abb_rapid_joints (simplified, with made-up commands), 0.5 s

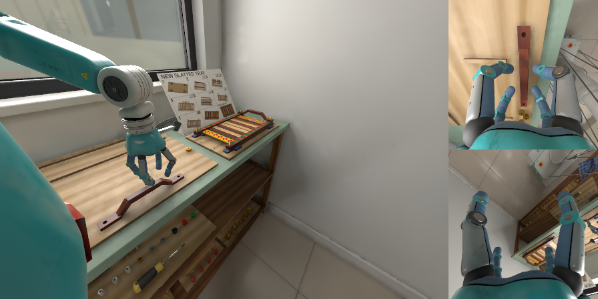R joints 93 30 -51 85 94 -113 -14, 444 -61 395, 0 0 -100, 0 100 0, 126, tips 0 -73 123, 72 0 123, 0 72 123, -72 0 123. L joints 10 87 -43 134 -116 69 10, 245 396 70, -1 0 -100, 73 -69 -1, 46, tips 0 30 123, 29 0 123, 0 -30 123, -29 0 123. Torso joints 534. Base. Head 42 32. Camera 143 60 330, 63 57 -53, 67 -74 0
T_ROB_R: MoveAbsJ [92.6,29.7,-51.1,85.1,94.2,-112.8,-14.2], v10, fine, tool0;
T_ROB_R: g_MoveTo 126.1;
T_ROB_R: Set_thumb [0.0,-72.6,123.2];
T_ROB_R: Set_index [72.4,0.0,123.3];
T_ROB_R: Set_middle [0.0,72.4,123.3];
T_ROB_R: Set_ring [-72.4,0.0,123.3];
T_ROB_L: MoveAbsJ [10.0,86.9,-42.9,133.6,-116.2,68.8,9.6], v10, fine, tool0;
T_ROB_L: g_MoveTo 46.0;
T_ROB_L: Set_thumb [0.0,29.6,123.1];
T_ROB_L: Set_index [29.4,0.0,122.8];
T_ROB_L: Set_middle [0.0,-29.8,123.0];
T_ROB_L: Set_ring [-29.2,0.0,122.7];
Set_torso [534.5];
Set_base [0.0,0.0,0.0];
Set_head [41.9,31.9];

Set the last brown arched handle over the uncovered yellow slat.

T_ROB_L: MoveAbsJ [8.3,85.0,-44.2,133.1,-120.3,68.2,11.0], v40, fine, tool0;
T_ROB_L: Set_thumb [0.0,29.2,123.1];
T_ROB_L: Set_index [30.0,0.0,122.6];
T_ROB_L: Set_middle [0.0,-30.0,122.9];
T_ROB_L: Set_ring [-28.8,0.0,122.7];
Set_base [-0.2,0.0,0.0];
